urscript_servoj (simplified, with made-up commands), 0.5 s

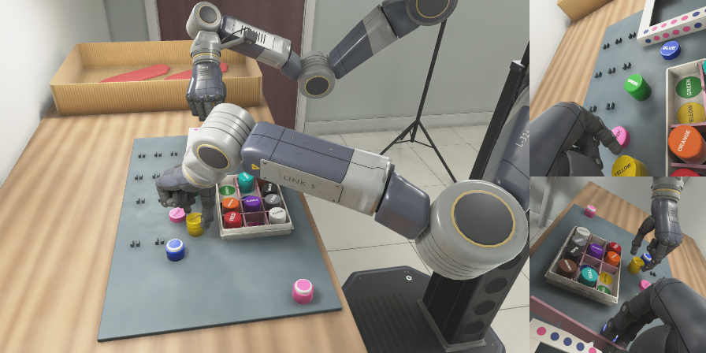R joints 20 52 -21 63 64 -105 -60, 543 -145 87, -13 15 -98, 20 97 12, 0, tips 15 39 124, 24 52 125, 6 52 125, -10 43 56, -22 41 51. L joints 30 67 -71 65 79 -64 -31, 608 95 49, 0 0 -100, -53 85 0, 24, tips 15 -20 124, 15 -73 125, 6 -44 68, -10 -41 60, -22 -40 55. Torso joints 520. Base. Camera 591 648 513, -15 -80 -57, -99 17 3
right: servoj([0.3528, 0.9120, -0.3642, 1.1077, 1.1238, -1.8326, -1.0497])
right: rq_move(255)
right: set_thumb([0.015, 0.039, 0.124])
right: set_index([0.024, 0.052, 0.125])
right: set_middle([0.006, 0.052, 0.125])
right: set_ring([-0.010, 0.043, 0.056])
right: set_little([-0.022, 0.041, 0.051])
left: servoj([0.5199, 1.1652, -1.2368, 1.1421, 1.3734, -1.1125, -0.5414])
left: rq_move(192)
left: set_thumb([0.015, -0.020, 0.124])
left: set_index([0.015, -0.073, 0.125])
left: set_middle([0.006, -0.044, 0.068])
left: set_ring([-0.010, -0.041, 0.060])
left: set_little([-0.022, -0.040, 0.055])
set_torso([0.520])
set_base([0.000, 0.000, 0.0000])

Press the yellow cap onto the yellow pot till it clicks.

right: servoj([0.3525, 0.9119, -0.3643, 1.1096, 1.1237, -1.8330, -1.0481])
right: set_thumb([0.016, 0.057, 0.117])
right: set_index([0.022, 0.044, 0.122])
right: set_middle([0.006, 0.043, 0.121])
right: set_ring([-0.010, 0.044, 0.056])
right: set_little([-0.021, 0.041, 0.051])
left: servoj([0.4238, 1.2156, -1.2247, 1.0460, 1.4028, -1.0955, -0.5350])
left: rq_move(191)
left: set_thumb([0.015, -0.019, 0.124])
left: set_index([0.015, -0.074, 0.125])
left: set_middle([0.006, -0.043, 0.073])
left: set_ring([-0.010, -0.040, 0.066])
left: set_little([-0.021, -0.038, 0.058])
